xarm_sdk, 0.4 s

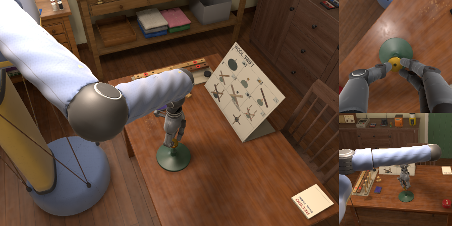R 590 -483 900, 1 0 -100, 71 71 0, 19, tips 0 -21 175, 15 21 177, -15 20 177. Base. Camera 339 -1143 1917, 21 61 -77, 95 -32 1
arm.set_servo_cartesian([589.6, -483.0, 899.6, 179.9, 0.5, 135.1])
arm.set_gripper_position(104)
arm.move_thumb(0.0, -20.6, 175.0)
arm.move_index(15.2, 20.8, 177.2)
arm.move_middle(-15.2, 20.0, 177.2)
base.move(0.0, 0.0, 0.0)

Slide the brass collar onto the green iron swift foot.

arm.set_servo_cartesian([591.1, -482.9, 892.9, 180.1, 0.0, 135.1])
arm.set_gripper_position(21)
arm.move_thumb(0.0, -11.8, 171.3)
arm.move_index(15.2, 13.9, 174.9)
arm.move_middle(-15.2, 13.1, 174.9)
base.move(0.0, 0.1, 0.0)
